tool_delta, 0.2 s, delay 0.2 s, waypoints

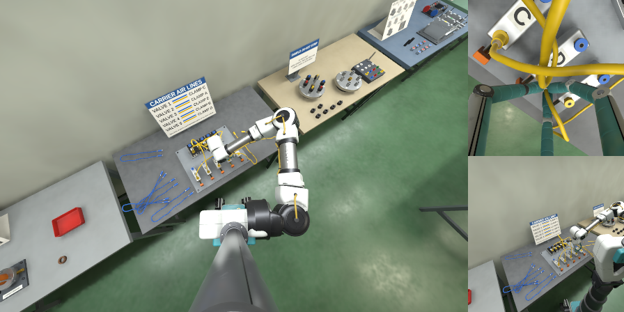R -37 1046 395, 22 97 11, 59 -22 77, 2, tips 0 -9 198, 5 5 199, -4 5 199. Base. Head -2 69. Camera 1141, 0 93 36, 100 0 0

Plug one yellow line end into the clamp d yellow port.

R499501507499499501516t500516495i479485490m522485488 B500500500
